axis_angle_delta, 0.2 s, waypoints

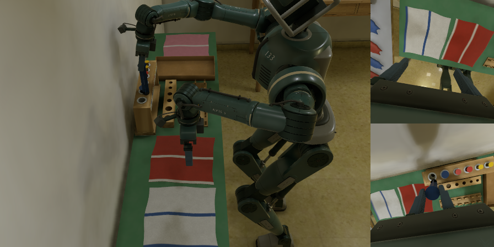R 587 -31 335, 20 1 -98, 1 -100 -1, 32. L 394 368 301, 0 0 -100, 0 -100 0, 110. Base. Camera 346 1184 1195, 5 -72 -69, -100 -3 -4

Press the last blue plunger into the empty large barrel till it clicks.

right position: 1.7 0.4 -0.9; rotation: -0.02 -1.00 -0.02 0.6; gripper: 2.5
left position: 0.0 0.0 0.0
base: 0.0 0.0 0.0
